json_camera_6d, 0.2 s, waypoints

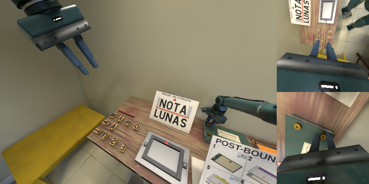R 495 229 648, -1 84 54, -14 -53 84, 23. L -140 -71 260, 32 70 64, -55 69 -47, 24. Base. Camera 593, 0 -84 -54
{"right": {"position": [0.495, 0.229, 0.648], "rotation": [-0.991, 0.068, -0.117, -0.136, -0.533, 0.835], "gripper": 0.023}, "left": {"position": [-0.140, -0.071, 0.260], "rotation": [0.768, 0.203, -0.608, -0.553, 0.689, -0.469], "gripper": 0.024}, "base": [0.000, 0.000, 0.000]}

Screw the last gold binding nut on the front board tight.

{"right": {"position": [0.495, 0.229, 0.649], "rotation": [-0.990, 0.071, -0.121, -0.140, -0.535, 0.833], "gripper": 0.026}, "left": {"position": [-0.139, -0.071, 0.260], "rotation": [0.768, 0.203, -0.608, -0.553, 0.689, -0.469], "gripper": 0.024}, "base": [0.000, 0.000, 0.000]}
